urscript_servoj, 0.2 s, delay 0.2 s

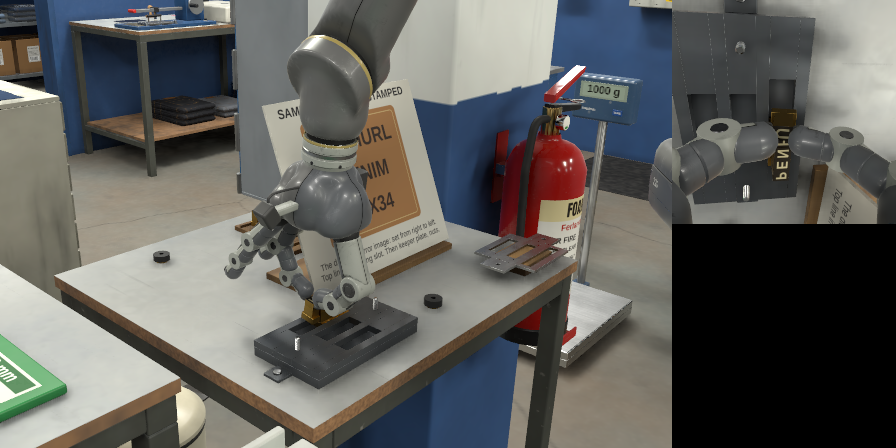R joints -24 35 -26 122 20 26 7, 538 -15 55, 11 -8 -99, 81 -58 14, 6, tips 0 -16 159, 30 108 170, 0 13 160, -30 115 165. Torso joints 791. Base. Camera 418 760 446, 11 -93 -35, -99 -12 1
servoj([-0.4114, 0.6078, -0.4534, 2.1264, 0.3498, 0.4451, 0.1290])
rq_move(244)
set_thumb([0.000, -0.016, 0.159])
set_index([0.030, 0.108, 0.170])
set_middle([0.000, 0.013, 0.160])
set_ring([-0.030, 0.115, 0.165])
set_torso([0.791])
set_base([0.000, 0.000, 0.0000])

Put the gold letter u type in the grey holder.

servoj([-0.3912, 0.6131, -0.4411, 2.1184, 0.3517, 0.4565, 0.1130])
rq_move(255)
set_thumb([0.000, -0.014, 0.157])
set_index([0.030, 0.109, 0.169])
set_middle([0.000, 0.009, 0.159])
set_base([0.000, 0.000, -0.0001])
